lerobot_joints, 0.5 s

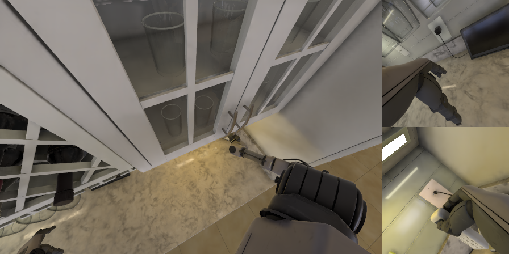R joints -27 37 87 80 40 54, 388 -573 205, 98 17 3, 17 -99 3, 18, tips 15 26 125, 21 59 126, 5 60 125, -12 59 122, -31 59 110. L joints 21 20 76 22 -61 -5, 592 424 173, 0 0 -100, -100 0 0, 96, tips 15 12 123, 26 -105 124, 5 -106 125, -16 -106 122, -40 -102 103. Torso joints 736. Base. Camera 205 -54 926, 35 -42 -84, -76 -65 0
{"right_j1.pos": -26.8, "right_j2.pos": 36.9, "right_j3.pos": 87.2, "right_j4.pos": 79.8, "right_j5.pos": 39.7, "right_j6.pos": 53.9, "right_grip.pos": 19, "right_thumb_x.pos": 15.4, "right_thumb_y.pos": 26.2, "right_thumb_z.pos": 124.7, "right_index_x.pos": 21.5, "right_index_y.pos": 58.9, "right_index_z.pos": 126.0, "right_middle_x.pos": 5.0, "right_middle_y.pos": 59.8, "right_middle_z.pos": 125.1, "right_ring_x.pos": -11.9, "right_ring_y.pos": 59.3, "right_ring_z.pos": 121.8, "right_little_x.pos": -30.6, "right_little_y.pos": 59.1, "right_little_z.pos": 109.5, "left_j1.pos": 21.2, "left_j2.pos": 20.2, "left_j3.pos": 76.0, "left_j4.pos": 22.3, "left_j5.pos": -61.1, "left_j6.pos": -5.5, "left_grip.pos": 100, "left_thumb_x.pos": 15.0, "left_thumb_y.pos": 12.0, "left_thumb_z.pos": 123.1, "left_index_x.pos": 25.9, "left_index_y.pos": -105.4, "left_index_z.pos": 124.4, "left_middle_x.pos": 5.0, "left_middle_y.pos": -106.2, "left_middle_z.pos": 125.3, "left_ring_x.pos": -16.1, "left_ring_y.pos": -106.3, "left_ring_z.pos": 121.7, "left_little_x.pos": -39.7, "left_little_y.pos": -102.0, "left_little_z.pos": 103.2, "t1.pos": 735.6, "forward.pos": 0.0, "left.pos": 0.0, "turn_left.pos": 0.0}

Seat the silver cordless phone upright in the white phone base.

{"right_j1.pos": -23.5, "right_j2.pos": 39.0, "right_j3.pos": 74.3, "right_j4.pos": 64.3, "right_j5.pos": 39.9, "right_j6.pos": 74.1, "right_grip.pos": 3, "right_thumb_x.pos": 19.1, "right_thumb_y.pos": 58.0, "right_thumb_z.pos": 112.8, "right_index_x.pos": 19.5, "right_index_y.pos": 38.0, "right_index_z.pos": 117.0, "right_middle_x.pos": 5.0, "right_middle_y.pos": 55.7, "right_middle_z.pos": 124.1, "right_ring_x.pos": -11.9, "right_ring_y.pos": 55.2, "right_ring_z.pos": 120.2, "right_little_x.pos": -33.6, "right_little_y.pos": 58.9, "right_little_z.pos": 109.0, "left_j1.pos": 21.2, "left_j2.pos": 20.1, "left_j3.pos": 76.0, "left_j4.pos": 22.2, "left_j5.pos": -61.1, "left_j6.pos": -5.5, "left_grip.pos": 100, "left_thumb_x.pos": 15.0, "left_thumb_y.pos": 11.9, "left_thumb_z.pos": 123.1, "left_index_x.pos": 25.9, "left_index_y.pos": -105.4, "left_index_z.pos": 124.4, "left_middle_x.pos": 5.0, "left_middle_y.pos": -106.2, "left_middle_z.pos": 125.3, "left_ring_x.pos": -16.1, "left_ring_y.pos": -106.3, "left_ring_z.pos": 121.7, "left_little_x.pos": -39.7, "left_little_y.pos": -102.0, "left_little_z.pos": 103.2, "t1.pos": 735.7, "forward.pos": 0.0, "left.pos": 0.1, "turn_left.pos": 0.0}
